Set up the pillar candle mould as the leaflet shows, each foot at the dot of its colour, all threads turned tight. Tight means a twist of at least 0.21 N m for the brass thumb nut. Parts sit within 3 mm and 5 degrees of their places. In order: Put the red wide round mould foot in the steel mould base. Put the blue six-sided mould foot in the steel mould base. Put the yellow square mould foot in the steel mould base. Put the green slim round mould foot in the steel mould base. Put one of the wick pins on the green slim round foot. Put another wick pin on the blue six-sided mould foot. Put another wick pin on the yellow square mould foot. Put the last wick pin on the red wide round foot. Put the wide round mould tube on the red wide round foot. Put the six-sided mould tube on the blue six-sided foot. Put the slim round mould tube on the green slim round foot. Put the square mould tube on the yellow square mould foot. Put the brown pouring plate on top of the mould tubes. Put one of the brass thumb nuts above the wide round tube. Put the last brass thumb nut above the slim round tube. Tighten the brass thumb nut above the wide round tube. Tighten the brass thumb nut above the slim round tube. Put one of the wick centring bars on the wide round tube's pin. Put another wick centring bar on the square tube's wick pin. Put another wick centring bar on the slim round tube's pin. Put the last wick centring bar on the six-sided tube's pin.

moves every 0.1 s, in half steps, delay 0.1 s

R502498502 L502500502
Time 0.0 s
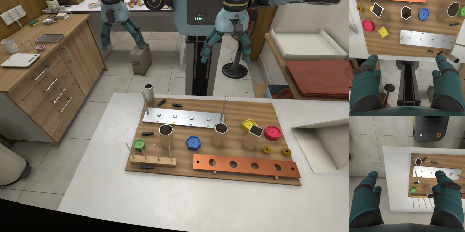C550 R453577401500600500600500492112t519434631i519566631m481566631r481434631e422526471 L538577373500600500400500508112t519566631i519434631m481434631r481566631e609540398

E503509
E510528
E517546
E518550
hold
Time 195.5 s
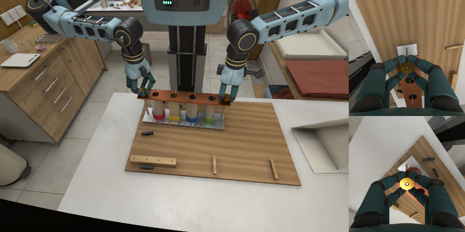C550 R466613378500600500584500554004t519490630i519510630m481510630r481491630e397553408 L544613364500600501458500409001t519508630i519491630m481491630r481509630e617538379

R498500502500640500500 L498498502500642500500i500505498m500504499
R498500502500640500500i500494498m500494498r500506498 L498498502500642500500t499498499i500504498m500503499r500496498
R500498502500638500500 L500500502500642500500t499499500i500502499m500501500r500498499
R500500502500638500500e503514504 L500498502500642500500t499500500
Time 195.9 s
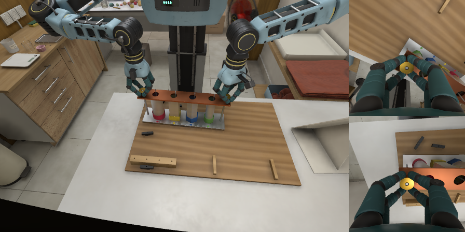C550 R466613378500600500597500474003t519491630i519509630m481510630r481491630e397555410 L544613364500600501404500472001t519508630i519491630m481491630r481509630e616537378

R500500502500638500500 L500498502500642500500i500501500m500500499r500499500
R498500502500640500500 L500500502500642500500m500499500r500499500e497490494
R500500502500640500500 L500500502500642500500i500501500
R500500502500640500500 L500500502500642500500t499500500i500501500r500499500
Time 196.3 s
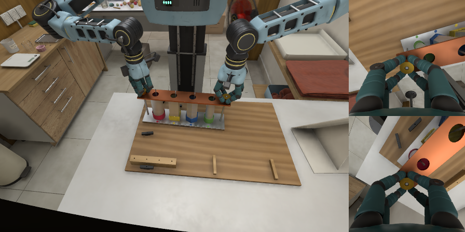C550 R466613378500600500546500411002t519491630i519509630m481509630r481491630e397558411 L544613364501600500415500553003t519509631i519490631m481490630r481510631e616536378

R500500502500638500500 L501500504500642500500
R500500502500638500500e503518506 L500500502500642500500r500499500e498490498
R500500502500634500500 L500500502500638500500t500499500i500501500
R500498502500616500500 L500500502502618500500
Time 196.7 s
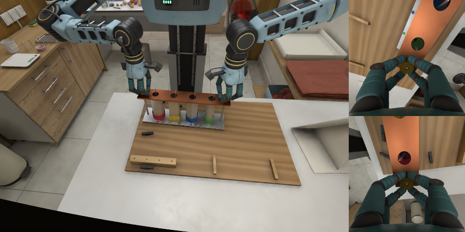C550 R466613378500600500466500406002t519491630i519509630m481509630r481491630e398561412 L544613364500600499484501599003t518509631i519490631m481490630r481510631e615535378

R500498502500594502500 L500498502502594500500
R500500502498576502500 L500500502502578500500
R500500502498570500500 L500500502500570500500i500501499
R500500502498568500500i500496498m500496498r500504498 L500500502500570500500e495492497
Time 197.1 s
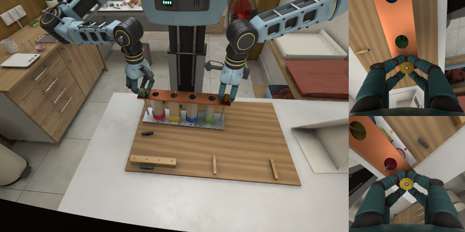C550 R466613378500600500420500439002t519491630i519508630m481509630r481491630e399564413 L544613364500600500541500591003t519508631i519489631m481490630r481511631e615534378

R500498502500568500500t499502499i500498499m500497499r500503499 L500500502500570500500r500499499
R500498502500568500500 L500498502500570500500
R500500502500568500500 L500498502500570500500
R500500502500568500500e502508502 L500498502500568500500
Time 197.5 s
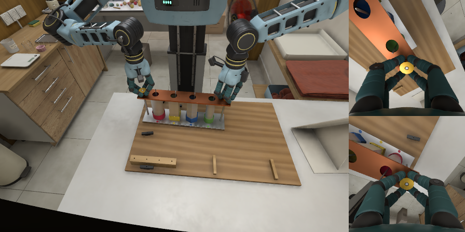C550 R466613378500600500403500476003t519490631i519509630m481510630r481491630e399566414 L544613364500600500574500567003t519508631i519489631m481490630r481511631e615533378

R500500502500564500500 L500500502500566500500
R500498502500546500500 L500500502500546500500
hold
Rt500503499i500496499m500495498r500504499
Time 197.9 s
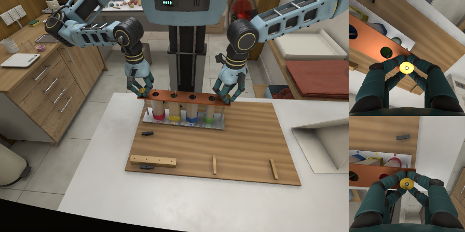C550 R466613378500600500401500510003t519490630i519509630m481510630r481492630e400568414 L544613364500600500593500538003t519507631i519488631m481490630r481511631e615532378

Rt500504498m500494497r500504498 L498498502500502500500
Rt500505498i500495498m500493497r500505498
Ri500495498
Rm500494498 Lt499501500r500499500
R498498502500494500500t500501500i500498499m500497499r500501499 L500500502500494500500t499503500i500499500m500499500r500499500
R500498502500484500500t500496500i500504500m500503500r500496500 L500500502500484500500t499506500i500497500m500496500r500502500
R500500502500458500500t499493501i500508501m500506501r500492501 L500500502500456500500t500508500i500495500m500495500r500504500
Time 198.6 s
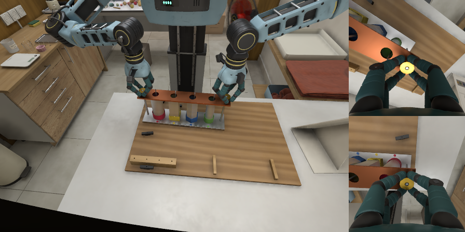C550 R466613378500600500401500510000t519492630i519508630m481509630r481492630e400568414 L544613364500600500593500537003t519508631i519489631m481489631r481512631e615532378

R500500502500430500500t499493501i500508501m500507501r500492501 L500500502500428500500t500507500e498500498
R500500502500410500500t499494501i500507501m500506501r500492501 L500500502500408500500t500505500r500503500
R498500502500400500500t500503501i500498501m500496501r500502501 L500498502500402500500t500496500i500505500m500504500r500495500
R498498502500400500500m500495500 L500498502500400500500t500496500i500505500m500504500
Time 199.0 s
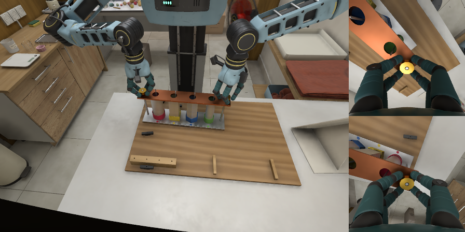C550 R466613378500600500403500476016t518484631i519516631m481516631r481484631e400567413 L544613364500600500574500567016t519516631i519484631m481484631r481516631e615533378

R498498502500406500500t500505500r500505500e493478493 L500498502500406500500t500496500
R500500502500438500500t500502499i500498499r500502499 L500500502498438500500t499500500i500501500m500501500r500499499
R500500502500480498500t500506497i500492496m500491496r500508496 L500498502498480500500t500497499i500505498m500505498r500495497
R500500502500524498500t500511495i500484493m500484493r500516493 L499500504500524500500t500491497i500513495m500513495r500487494
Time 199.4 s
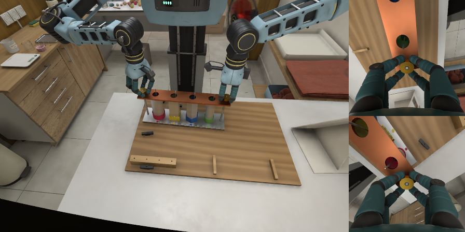C550 R466613378499600500430500429008t518489631i519512631m481511631r481488631e399563412 L544613364500600500529500596008t519512631i519489631m481488631r481511631e615534378

R498498502500554500500t500509497i500487495m500486494r500514495 L498498502500554500500i500513494r500486494
R500498502500570500500 L498498502500570500500t500493497r500488495e495494497
R500498502500574500500t499507497i500489495m500488494r500511495 L500498502500574500500t500494497i500512494m500511495r500487494
R500498502498576500500m500488495 L499498504500576500500t499494497i500514494m500510495
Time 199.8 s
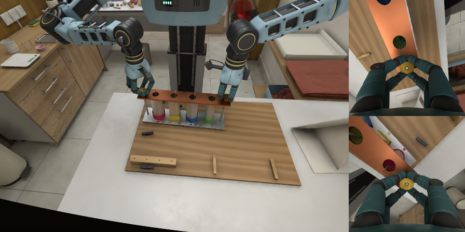C550 R466613378500600500415500447000t519492630i519507629m481508630r481493630e399565413 L544613364500600500550500587000t519508629i519491630m481493629r481508630e615534378

R500498502498576500500t499505498i500492497r500509496 L499498504500576500500t499494497i500515493m500509495r500487494
R500496502498576500500i500494498m500491497r500507497 L501498506500578500500t499493497i500517492m500510495r500486493e495488497
R500496502500572500500t499503499i500496498m500493497r500505498 L501496504500572498500i500515493r500487494
R500498502500552500500t499502500i500498499m500495498r500503499 L499496504500552498500t499496499i500514494m500507497
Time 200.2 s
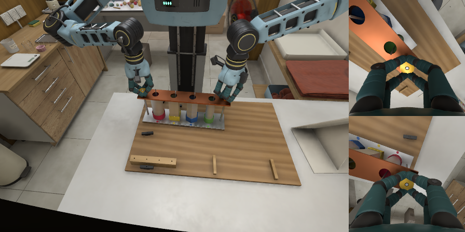C550 R466613378500600500401500489000t519494629i519504629m481506630r481495629e399567414 L544613364499600500582501557000t520504628i519493630m481498627r481505629e615533378

R500498502t499501500i500499500m500496499r500501500 Lt498498500i500512495m500505498r500490496
Rt499500500i500501500m500498499r500499500 L501496504500510500500t498500501i500510496m500502500r500492497
Ri500502501 Lt498502501i500508497m500499501r500495498
Rt499500500m500499499r500498501 Lt498503501i500506498m500497501r500496499
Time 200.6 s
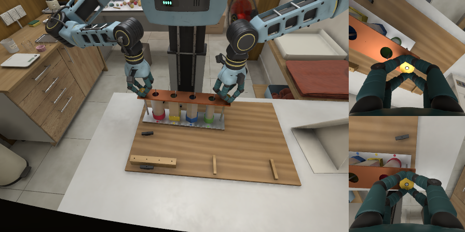C550 R466613378500600500401500511000t519493630i519505629m481507631r481495629e400568414 L544613364500600500593500537000t520502628i519492630m481500628r481506630e615531377

Rt499500500i500502501 Lt499503501i500505498m500497501r500497499
R500498502500496500500t500498500i500504501m500501500r500496501 L499498504500496500500t499505501i500502498m500495501r500500499
R500498502500486500500t500494500i500508501m500505500r500492501 L499498504500486500500t499509502i500497499m500490502r500505500
R500498502500458500500t500492501i500511502m500507501r500490502 L499498504500458500500t498512502i500494500m500486502r500508500
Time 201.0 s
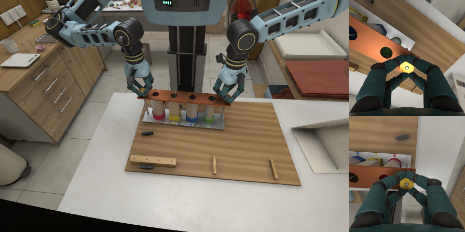C550 R466613378500600500401500510000t519492630i519505629m481508630r481495630e400568414 L544613364500600500593500537000t521504629i519491631m481498628r481507630e615531377

R500498502500430500500t499493501i500511502m500508501r500489502 L501498504500430500500t498511502i500493501m500486503r500508501
R498500502500410500500i500509501m500507501r500492501e492480491 L499498504500408500500t498507501i500494501m500486503r500506501
R496500503500402500500t500505500i500498500m500501500r500503500 L498500502500402500500t499497501i500499501m500497502r500497501
R498500502500400500500t500505500 L498500502498400500500t500496500m500499500
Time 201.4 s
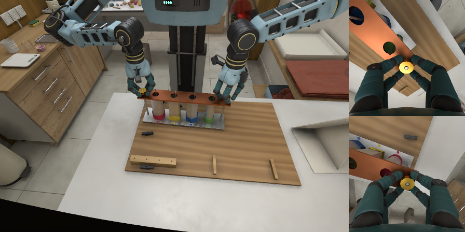C550 R467613378500600500403500476016t519484631i519516631m481516631r481484631e400567413 L544613364500600500575500567016t519516631i519484631m481485631r481515631e615532378

R498498502500406500500t500505500m500499500 L500500502498406500500t500495500i500501500r500495500
R500498502500438498500t500501500i500498500m500499500r500502500 Lt500498499i500504499m500504499r500497499
R500498502500480498500t500504498i500494497m500492497r500507497 L500498502500480500500t500495497i500510496m500510496r500492496
R498500502500524500500t500509496i500487494m500485494r500514494 L498498502500524500500t500490496i500517493m500517494r500486493
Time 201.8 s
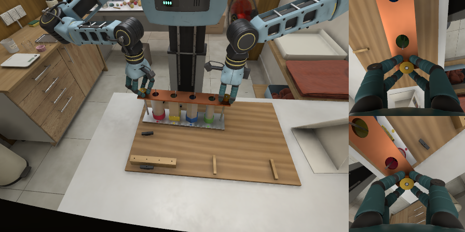C550 R466613378500600500429500429007t519489631i519512631m481516631r481488631e399564412 L544613364500600500530500595011t518512631i519485631m481484631r481511631e615534378

R498500502500554500500t500508496i500488495r500513494 L498498502500554500500t500492497i500512495m500512495r500489495e495490497
R498500502500570500500i500489495 L498498502500570500500
R500498502500576500500i500492497m500492497r500508496 L498498502500576500500t500495498i500511496m500508497r500490496
R500498502500576500500t499505498i500493497m500491497r500509496 L498498502500576500500
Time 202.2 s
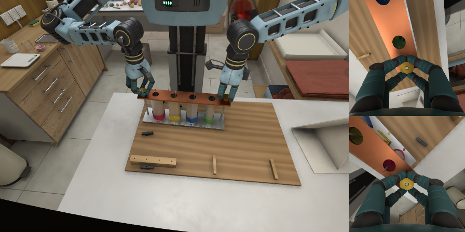C550 R466613378500600500415500447000t519493629i519506629m481509629r481493629e399565413 L544613364500600500550500586000t519507629i519491629m481493628r481507629e615533378

R500498502500576500500t499505498i500493497m500491496r500509496e504508501 L499498504500576500500t499494498i500512495m500508497r500489495
R498496502498576500500t499507497i500491496m500489495r500509495 L499498504500576498500t499494497i500515493m500508496r500487493
R498496502498572500500t499508497i500490495m500487494r500511495 L499498504500572498500t498493497i500516492m500509495r500487493
R500496502498552500500i500490495m500487494r500511494 L499498504500552500500t498495498i500515493m500507497r500488494
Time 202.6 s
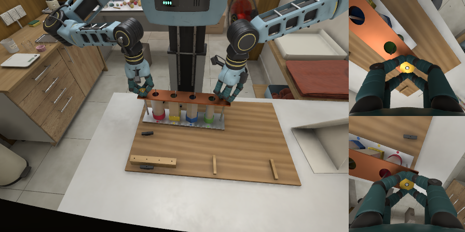C550 R466613378500600500401500489000t519494629i519503628m481508629r481497628e399567414 L544613364500600500583500556000t520504628i519491630m481498627r481505629e615532378

R500496502500528500500i500492496r500510495 L499496504500528500500t498498500i500512495m500503499r500488495
Ri500493496m500489495r500508496 Lt498500501i500511496m500502500r500489496
Rt499506498i500496498m500491497r500505498 Lt498501501i500509497m500500501r500490496
Rt499504499i500498499m500493498r500503499 Lt498502501i500507498m500498502r500492497
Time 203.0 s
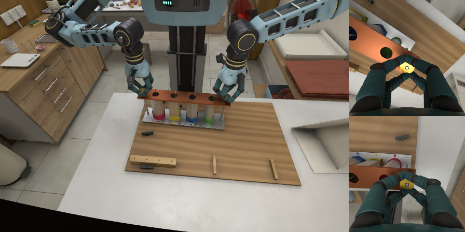C550 R466613378500600500401500511000t519494629i519502627m481507629r481499628e400568414 L544613364500600500593500536000t520502628i519491630m481500626r481509631e615532378

Rt499503499i500499500m500495498r500501499 Lt499503501i500506498m500497502r500493497
Rt499502500i500501501m500496499r500499500 L499498504500496500500t499505501i500504498m500494502r500495497
Rt499501500i500502501m500498500r500498501 L499498504500486500500t499510502i500498500m500488504r500501499
Rt499500500i500503501m500499500r500498501 L499498504500458500500t498512502i500494500m500485504r500505499
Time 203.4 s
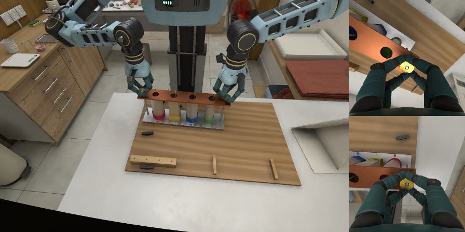C550 R466613378500600500401500511000t519493630i519503629m481508630r481497629e400568414 L544613364500600500593500537000t521504629i519490631m481499627r481511632e615532378

Rm500499500r500497501 L499498504500428500500t499511502i500494500m500484504
Rt500499500i500503501m500499500r500496501 L499500504500408498500t499508501i500494500m500484503r500504500e497500496
L499500504500400498500t499497501i500504500m500498502r500496500
Ri500504501m500501500r500496501 L500500502498398500500t499496500i500504500m500503500r500496500
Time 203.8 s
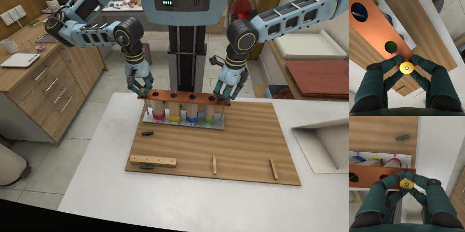C550 R466613378500600500401500511000t519492630i519504629m481509630r481496629e400568414 L544613365500600500570500572017t519517631i519484631m481484631r481515631e615533378

L500500502498406500500t500495500i500505500m500505500r500495500
L500498502498438500500i500501500m500502500r500499500
Ri500504502r500496502 L500498502500480500500t500496498i500506497m500506497r500494497
L500498502500524500500t500492496i500512494m500513494r500488494
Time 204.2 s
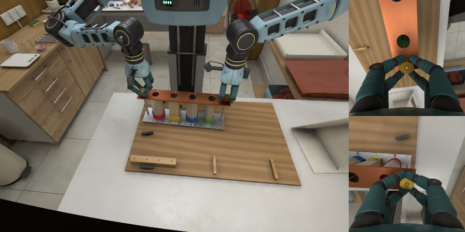C550 R466613378500600500401500511000t519492630i519504629m481510630r481496629e400568414 L544613364500600500528500596007t519512631i519488631m481487631r481511631e615534378

Ri500503501m500499500r500497501 L500500502500554500500t500492496i500512494
Rt499502500i500503501r500498501 L500498502500570500500
Rr500497501 L498498502500574500500i500510496e493490495
Rt499500500i500504502r500496501 L499498504500576500500t499495499i500512495m500507497r500490496
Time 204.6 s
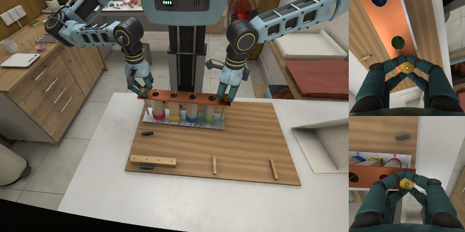C550 R466613378500600500401500511000t519492630i519504629m481510631r481496629e400568414 L544613364500600500555500584000t520506628i519491629m481495628r481507629e615534378

L499496504500576500500m500506497
L499496504500576500500t499496499i500513495m500507497r500488495
Rt500499500m500499500 L499496504500572500500t498497498i500515493m500507496r500486493
Rm500501500 L499496504500552500500t498499499i500514494m500504498r500489495
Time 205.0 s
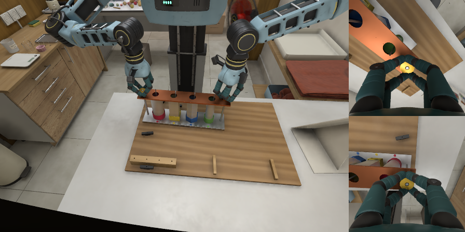C550 R466613378500600500401500511000t519492630i519504629m481510631r481496629e400568414 L544613364500600500586501552000t521502628i519491630m481499627r481506629e615532378

Rt500502500 Lt498500500i500512495m500503499r500491496
Lt498502502i500508497m500499501r500492497
Rt499500500 Lt498503502i500507498m500498502r500493497
L501498506500502498500t498504502i500505498m500497502r500494497
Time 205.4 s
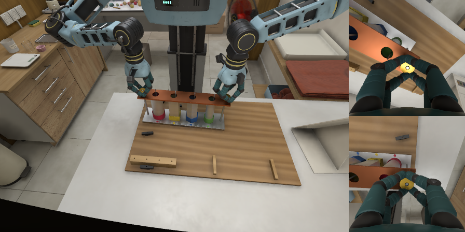C550 R466613378500600500401500511000t519492631i519504629m481511631r481496629e400568414 L544613364499600500593501537000t521501627i519492630m481500626r481509631e615532378

Rm500499500r500496502 Lt498506502i500504499m500496503r500495498
Li500503499m500495503r500495498
Ri500505501 L501498506500500500500t498506502m500494503r500495498
R500498502500496500500t500498500i500507501m500501500r500494501 L501498506500494500500t498508503i500500499m500491504r500498499
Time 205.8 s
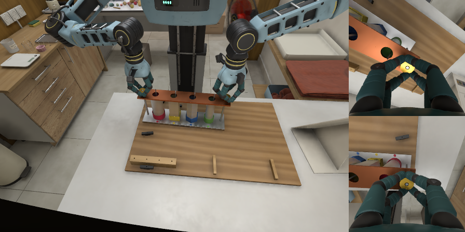C550 R466613378500600500401500511000t519491631i519504629m481511631r481496629e400568414 L544613364500600500593500536000t521503628i519491631m481499627r481511631e615532377

R500498502500490500500t500494501i500511502m500505500r500489502 L501498504500488500500t499510503i500496500m500487504r500503500
Rt500491501i500513502m500507500r500487502 Lt499512502i500493500m500484504r500507500
R498498502500496500500i500512502r500488501 Lt499511501i500493500m500484503
Rt500496500m500505500r500493500 Lt499506500i500494500m500487502
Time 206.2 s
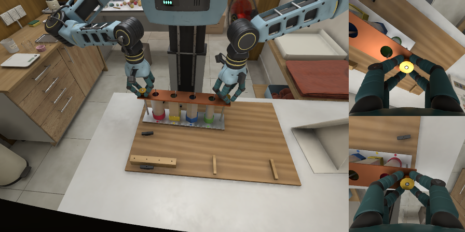C550 R467613378500600500400500506014t519485631i519514631m481515631r481486631e400568414 L544613364500600500591500541013t520514631i519485631m481488630r481514631e615532378

Ri500503500m500502500r500497500 Li500497500m500494501
Li500499500m500499500
R500496502500498500500i500499500 L500496502
R500476498500492500500 L500474502500498500500t500499500i500501500
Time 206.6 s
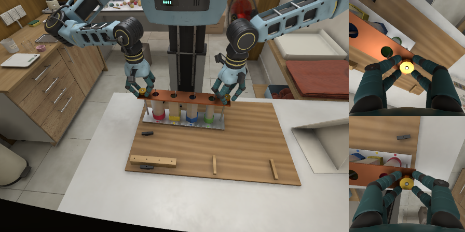C550 R466613378500600500400500506020t519482631i519519631m481518631r481482631e400568414 L544613364500600500591500541021t519519631i519481631m481480632r481518631e615532378

R501456494500482500500 L508452499500494500500m500501500
R501446482500462500500 L541448480500476500500
R503450471500444500500 L581462463500454500500m500501500
R504464465500430500500 L611478450500436500500
